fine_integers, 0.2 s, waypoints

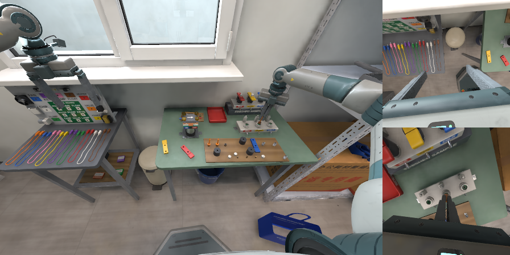R 658 -497 98, 0 0 -100, -59 -81 0, 5. L 626 394 293, 0 0 -100, 0 -100 0, 128. Base. Camera 137 -10 592, 70 -8 -71, -12 -99 0
65843,-49691,9774,-29863,9716,15,454,62562,39396,29255,-31402,3,22,12800,0,0,0

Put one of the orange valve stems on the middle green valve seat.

65842,-49655,9787,-29899,9748,-26,0,62564,39389,29254,-31406,4,6,12800,9,21,2
